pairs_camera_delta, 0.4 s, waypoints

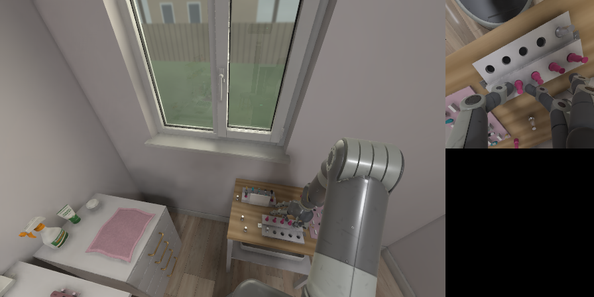R 383 408 833, -7 75 66, -76 -47 45, 22, tips 0 -25 175, 30 103 172, 0 21 178, -30 101 173. Base. Camera 892, 0 -79 -62

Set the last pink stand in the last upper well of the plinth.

position x=+0 y=-4 z=-3 grip=+10 thumb thumb_x=+0 thumb_y=-5 thumb_z=+0 index index_x=+0 index_y=+20 index_z=-15 middle middle_x=+0 middle_y=+6 middle_z=+0 ring ring_x=+0 ring_y=+22 ring_z=-15 | base forward=+0 left=+0 turn_left=+0.0
